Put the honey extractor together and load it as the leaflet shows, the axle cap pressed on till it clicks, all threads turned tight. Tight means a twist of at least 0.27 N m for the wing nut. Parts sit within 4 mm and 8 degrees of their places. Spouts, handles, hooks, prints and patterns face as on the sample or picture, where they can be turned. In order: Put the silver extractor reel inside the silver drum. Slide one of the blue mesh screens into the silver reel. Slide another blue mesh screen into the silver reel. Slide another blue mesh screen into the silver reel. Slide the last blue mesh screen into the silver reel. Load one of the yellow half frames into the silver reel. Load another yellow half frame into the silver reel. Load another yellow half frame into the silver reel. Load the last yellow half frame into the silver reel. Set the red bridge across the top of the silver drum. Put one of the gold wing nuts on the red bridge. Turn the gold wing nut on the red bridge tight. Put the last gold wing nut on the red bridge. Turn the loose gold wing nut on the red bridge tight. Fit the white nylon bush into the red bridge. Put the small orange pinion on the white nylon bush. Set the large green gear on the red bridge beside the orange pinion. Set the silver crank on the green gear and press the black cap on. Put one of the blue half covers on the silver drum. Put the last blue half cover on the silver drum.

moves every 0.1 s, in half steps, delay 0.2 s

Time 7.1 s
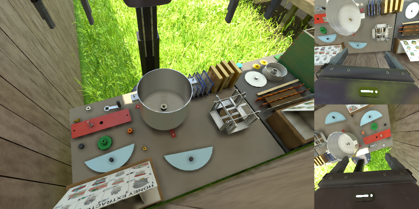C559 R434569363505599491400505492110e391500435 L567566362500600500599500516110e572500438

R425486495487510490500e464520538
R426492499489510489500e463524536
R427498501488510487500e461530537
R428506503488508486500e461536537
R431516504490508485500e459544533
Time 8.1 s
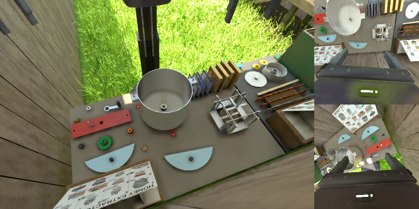C559 R396571360525592469404529506110e368520458 L567566362500600500599500516110e572500438

R490576508504506483500e476566494
R503580507507502484500e479568485
R519582505507498486500e484566476
R533582502508496488500e488564470
R545578499509492490500e493562460
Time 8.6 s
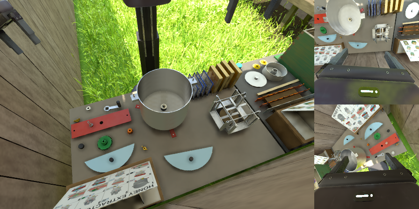C559 R389590362539587468412545513110e360538459 L567566362500600500599500516110e572500438

R555572497508488493500e495558455
R561566497507486495500e502550450
R566560499507484497500
R568556499506482500500
R566550499506480504500e515534440
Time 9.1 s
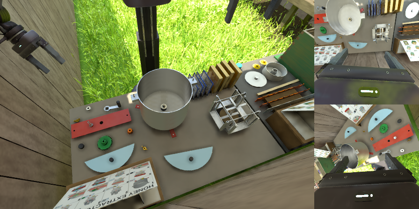C559 R401613360550584480416553510110e359553450 L567566361500600500599500516110e572500438

R560542500505480507500e518522441
R556534499502478510500e519502441 Le497502493
R548532500501478513500e522494442 Le494506491
R539526500502480516500e524490441
R528522500501480519500e525488443
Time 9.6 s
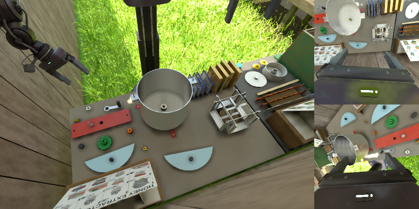C559 R418627359550587494413549496110e363559435 L567566361500600500599500516110e573500438

R519518499499480518500e525480454
R508514499499482520500e525474455
R500508496497486520500e525474460
R496506495497486520500e526472464 Le494500491
R490504496497488520500e524468469
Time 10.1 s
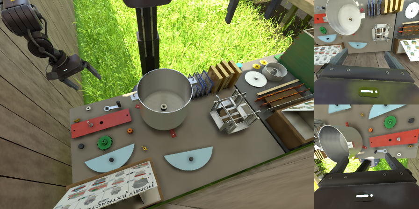C559 R425634358534594503408534479110e369554422 L567566361500600500599500516110e572500438

R484498491497490520500e522468474
R481494490497490519500e523470476
R479492491497492519500e522474478
R478492494496494517500e517474484
R481492495497494514500e516474487
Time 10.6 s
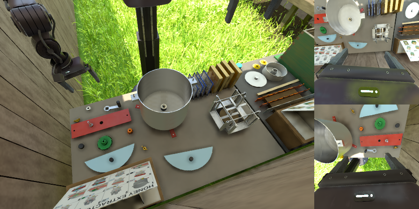C559 R421634355516599503407516467110e374546415 L567566361500600500599500516110e572500438

R483490496498496512500e516480487
R485490495497498510500e514486488
R488492498497498508500e512488491
R492496501499498507500
R496496501
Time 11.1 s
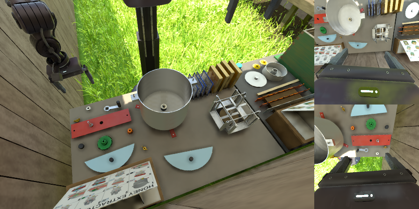C559 R416632353503600501407503463110e377540413 L567566362500600500599500516110e572500438

hold
hold
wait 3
R503498507
hold
R503496503
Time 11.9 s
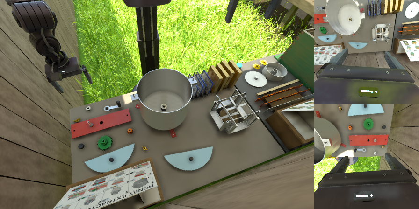C559 R414632352500600500407500462110e378539413 L567566361500600500599500516110e572500438

hold
hold
L510520504500512500460e503504497
L519542505500528500460e515508500
R501498504 L525560507500542500460
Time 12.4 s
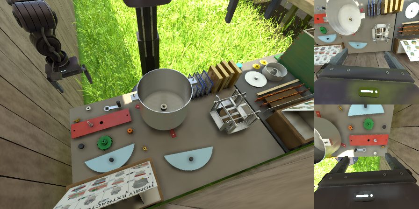C559 R415632353500600500407500462110e378539413 L567566361500600500599500516110e572500438

L529574508500552500500
L529580508498560501500
L526580507498562501500e542540487
L525578507500562500500e543546483
L525574507500562500460e540550482
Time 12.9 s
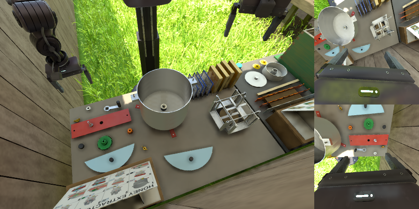C559 R415632353500600500407500462110e378539413 L573584362500600500596500473110e581504439

L526570507498562501460e535548486
L531568507500562500468e532550489
L533564508500564500500e530550488
L538560509500564500500e527546491
L542558507497562499500e525548492
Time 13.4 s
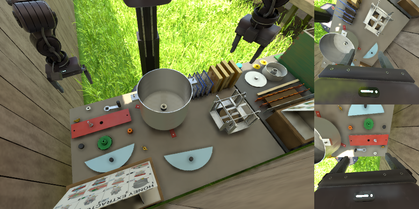C559 R414632353500600500407500462110e378539413 L580604363500600500564500423070e592517437

L543556506498562501500e521546494
L546554507500562500500e519546493
L548552507499564498500e517544495
L551552508499564498500e513540495
L551552508500562500500e510542494
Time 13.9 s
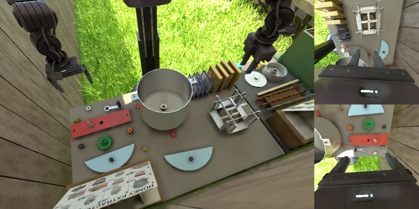C559 R415632353500600500407500462110e378539413 L592621364500600500509500400038e600530437

L550554506500562500500e510546492
L550556506498564501500e507544491
L545562506498564501500e504548490
L541568505500564500500e501556487
L535574506499564498500e495554483
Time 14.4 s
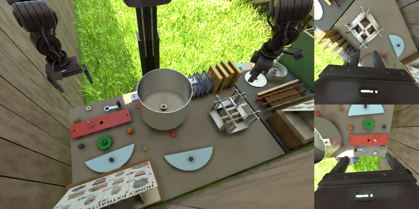C559 R415632353500600500407500462110e378539413 L604635365500600500456500410038e604541437

L527576504499562498500e492550480
L517570504500552500500e486544475
L508562503498542501500e486540482
L503542503498528501500e490532485
L501522502499516498500e489524489
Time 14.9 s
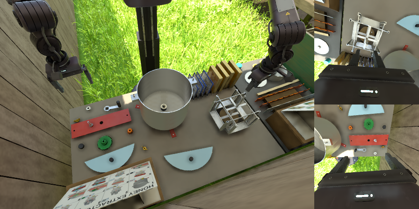C559 R415632353500600500407500462110e378539413 L615657366500600501411500455038e604555433

L499508503e492512490
hold
hold
hold
hold
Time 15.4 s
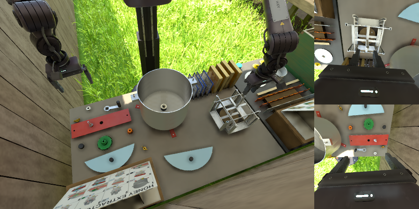C559 R415632353500600500407500462110e378539413 L615664366500600500405500468038e603559432

hold
L500496504
L498496505
L498496505
hold
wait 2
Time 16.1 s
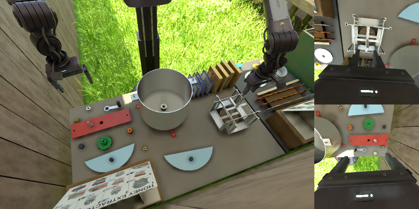C559 R415632353500600500407500462110e378539413 L615664366500600500405500468038e603559433

L496516500
L495534498
L496542500
L496540501
L499540503
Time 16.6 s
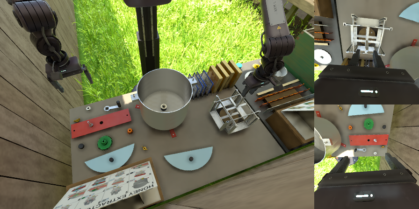C559 R415632353500600500407500462110e378539413 L615669366500600500405500468038e602561431

L499538503
L500538504
L499536503
L499530503
L499522503
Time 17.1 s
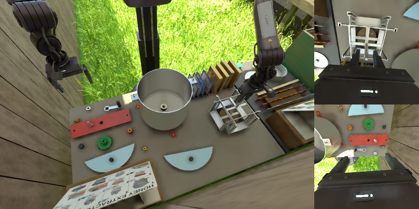C559 R415632353500600500407500462110e378539413 L615680366500600500405500468038e598569428

L500510504
hold
hold
L499498503
hold
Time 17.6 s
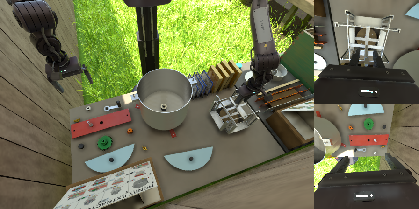C559 R415632353500600500407500462110e378539413 L614685366500600500405500468038e596573427

L499498503501502502462
hold
L500498504500500500500
hold
hold
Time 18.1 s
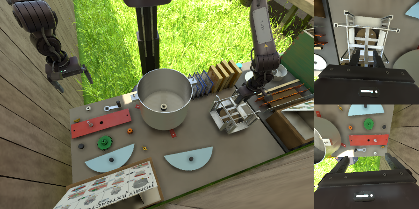C559 R415632353500600500407500462110e378539413 L614685365500600500405500469031e595573426

hold
hold
hold
L497474503
L497448503
L499422503
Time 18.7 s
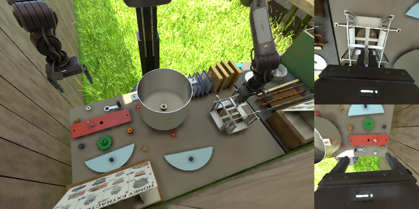C559 R415632353500600500407500462110e378539413 L615685366500600500405500469012e595573426

L495404504
L487394505
L477390503
L467394503
L457398504
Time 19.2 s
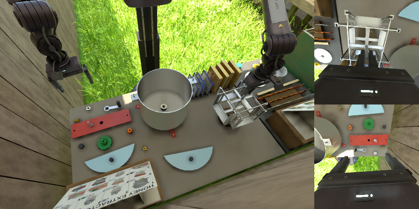C559 R415631353500600500407500462110e378539413 L613662366500600501405500469012e603560432

L446402504e504458511
L436408506e501462508
L428414507e494456500
L421420508e487450494
L416428510e481448490
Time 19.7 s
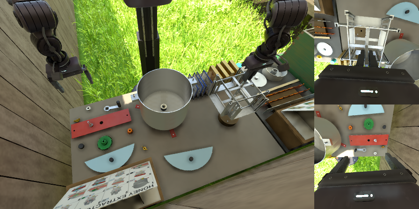C559 R415632353500600500407500462110e378539413 L599637367500600500405500468012e607548438

L412434511e478454487
L409440510e472454483
L405446510e467450481
L404452513e463454478
L403456515e463462476
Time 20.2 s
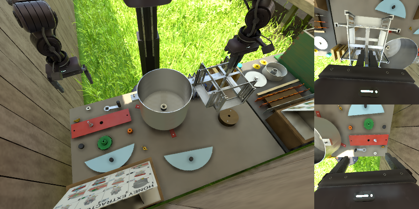C559 R415632353500600500407500462110e378539413 L576620369500600500405500468012e603534437

L401462516e455460475
L399468517e452466472
L398474519e453478469
L398478519e447476470
L399486521e441474470
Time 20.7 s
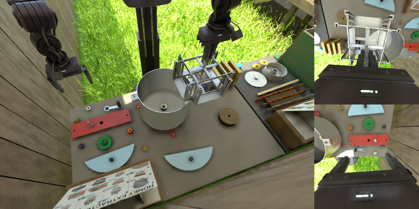C559 R415632353500600500407500462110e378539413 L548611372500600500405500468012e592523432

L399494523e441484465
L400504525e444498462
L407516526e444508462
L429528522e454514467
L453534517e465520471
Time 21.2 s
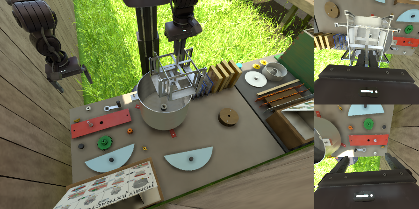C559 R414632353500600500407500462110e378539413 L519611378500600500405500468012e578519423

L478544511e477524475
L494554507
L502564506
L504574505
L503580503
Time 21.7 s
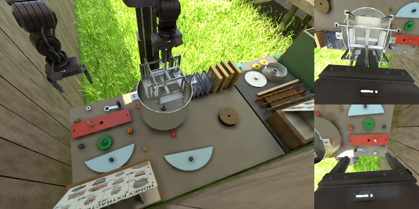C559 R415632353500600500407500462110e378539413 L509625380500600500405500469012e570525416

L501578504
L500578504
L502578506
L502576506
L501574504
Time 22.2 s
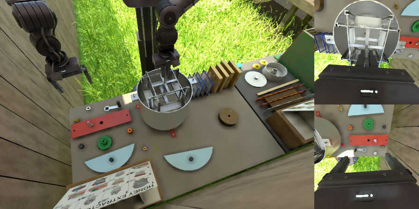C559 R414632352500600500407500462110e378539413 L509649381500600500405500469012e567539409

L501562504
L501546504
L501528504
L501514504
hold
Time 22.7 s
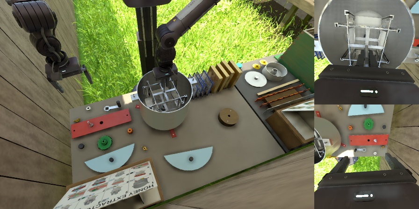C559 R414632352500600500407500462110e378539413 L509668381500600500405500469012e563552406

L501494504
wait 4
L503494503
hold
hold
hold
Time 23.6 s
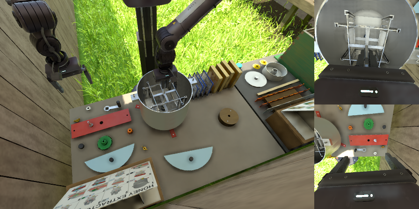C559 R414632352500600500407500462110e378539413 L509670381500600500405500469012e563554406

L501496504
L501500502
L501502502
L501502502
L503504503
L503504503
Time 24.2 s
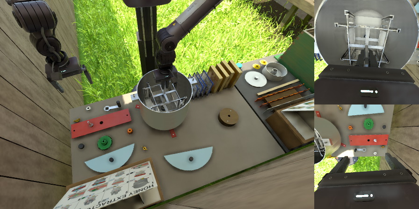C559 R414632353500600500407500462110e378539413 L509671381500600500405500469012e563555406

L503502503
L501502504
L501504504
L501504504
L501504502
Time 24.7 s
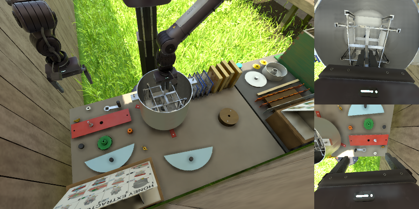C559 R414632353500600500407500462110e378539413 L510674381500600500405500469012e562556406

L501504502
L501502504
L501502504
L501500504
hold
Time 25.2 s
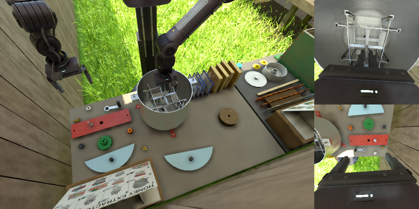C559 R414632352500600500407500462110e378539413 L510676381500600500405500469012e561559406

L501496504
hold
hold
L503500503500498500526
hold
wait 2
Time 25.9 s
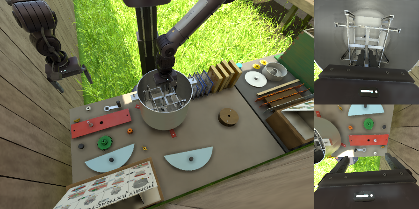C559 R414632353500600500407500462110e378539413 L509677381500600500405500468012e561559406

L501500502
hold
hold
hold
Re506500493 L503474503500500500487e502478499
